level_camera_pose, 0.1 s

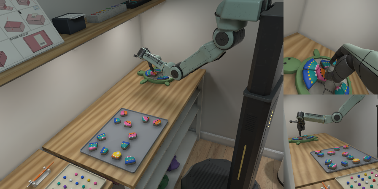R 37 811 1672, 9 97 21, 64 -22 74, 20, tips 19 29 148, 20 84 150, 8 52 89, -13 49 79. Base. Camera 893, -5 53 84, 100 9 0
R509703668509597521564478574020t500500500i500500500m500500500r500500500 B500500500

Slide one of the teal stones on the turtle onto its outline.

R514703670503598518576486563007t500509500i501489500r500501499
